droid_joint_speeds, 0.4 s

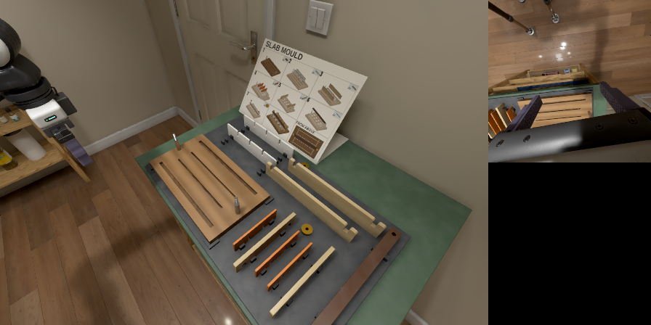R joints -94 109 67 108 64 104 158, 582 237 255, 0 0 -100, 0 100 0, 110. Torso joints 602. Base. Camera 592 -303 596, 46 49 -74, 69 -72 -4

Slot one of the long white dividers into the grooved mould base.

[-0.01, 0.00, -0.01, 0.01, 0.00, 0.00, 0.00, 0.00, 0.000, 0.280, -0.019, -0.148]
